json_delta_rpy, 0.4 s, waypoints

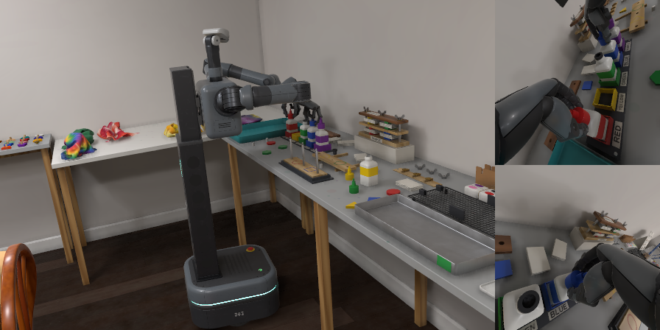R 530 57 132, 0 0 -100, 75 -66 0, 28, tips 16 24 123, 26 69 125, 6 67 124, -14 42 57. L 492 316 131, 0 0 -100, -80 60 0, 29, tips 17 -22 124, 25 -67 125, 6 -67 125, -13 -40 66. Base. Camera -246 -2224 669, 17 94 -29, 97 -21 -10

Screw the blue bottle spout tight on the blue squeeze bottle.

{"right": {"position": {"x": -0.6, "y": 1.0, "z": 0.1}, "rotation": {"roll": -0.2, "pitch": 0.1, "yaw": 0.1}, "grip": 0.13, "thumb": {"thumb_x": 3.5, "thumb_y": 16.2, "thumb_z": -3.2}, "index": {"index_x": -1.0, "index_y": -10.0, "index_z": -2.1}, "middle": {"middle_x": 0.0, "middle_y": -5.8, "middle_z": -2.0}, "ring": {"ring_x": 0.1, "ring_y": 0.4, "ring_z": -0.5}}, "left": {"position": {"x": -0.2, "y": 0.7, "z": -0.4}, "rotation": {"roll": 0.0, "pitch": 0.1, "yaw": 0.0}, "grip": 0.14, "thumb": {"thumb_x": 1.1, "thumb_y": -15.4, "thumb_z": -3.1}, "index": {"index_x": -1.0, "index_y": 9.0, "index_z": -2.1}, "middle": {"middle_x": 0.0, "middle_y": 6.8, "middle_z": -2.3}, "ring": {"ring_x": 0.0, "ring_y": 0.0, "ring_z": -4.2}}}
